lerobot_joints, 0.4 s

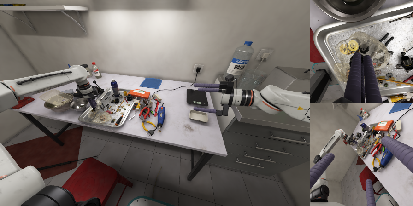R joints 153 56 28 119 34 -38 99, 562 -85 1027, 25 94 -25, 95 -29 -13, 116. L joints 147 67 24 87 -41 -95 -53, 570 563 813, 0 0 -100, 100 3 0, 9. Torso joints 546. Camera 137 20 1312, 74 17 -65, 23 -97 0
{"right_j1.pos": 153.2, "right_j2.pos": 56.3, "right_j3.pos": 28.1, "right_j4.pos": 119.0, "right_j5.pos": 34.1, "right_j6.pos": -37.9, "right_j7.pos": 99.0, "right_grip.pos": 100, "left_j1.pos": 146.8, "left_j2.pos": 67.2, "left_j3.pos": 23.5, "left_j4.pos": 87.5, "left_j5.pos": -41.4, "left_j6.pos": -95.3, "left_j7.pos": -52.8, "left_grip.pos": 8, "t1.pos": 545.7}

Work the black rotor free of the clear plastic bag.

{"right_j1.pos": 153.1, "right_j2.pos": 56.3, "right_j3.pos": 28.1, "right_j4.pos": 118.9, "right_j5.pos": 34.1, "right_j6.pos": -37.9, "right_j7.pos": 99.0, "right_grip.pos": 100, "left_j1.pos": 146.0, "left_j2.pos": 58.4, "left_j3.pos": 19.9, "left_j4.pos": 91.1, "left_j5.pos": -47.6, "left_j6.pos": -95.8, "left_j7.pos": -44.3, "left_grip.pos": 4, "t1.pos": 545.7}
